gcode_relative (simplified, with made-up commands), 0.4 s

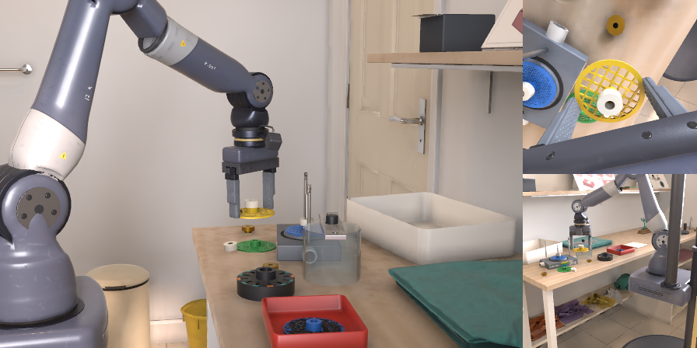R 459 187 107, 1 0 -100, -83 -56 -1, 84. Camera 162 -1097 391, 24 96 -16, 97 -24 0

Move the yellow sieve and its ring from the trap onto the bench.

G91 G1 X-27.7 Y-11.7 Z-48.6 A0.1 B0.1 C0.8 S74.0
